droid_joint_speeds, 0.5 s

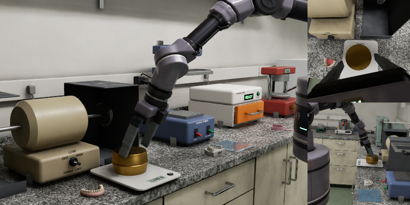R joints -19 72 58 -41 42 59, 695 141 91, 36 -20 -91, -49 -87 0, 110. Torso joints 284. Camera 674 1164 365, -3 -99 -14, -100 3 1

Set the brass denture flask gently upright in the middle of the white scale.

[-0.05, -0.32, 0.29, -0.01, 0.06, 0.01, 0.00, 0.000]
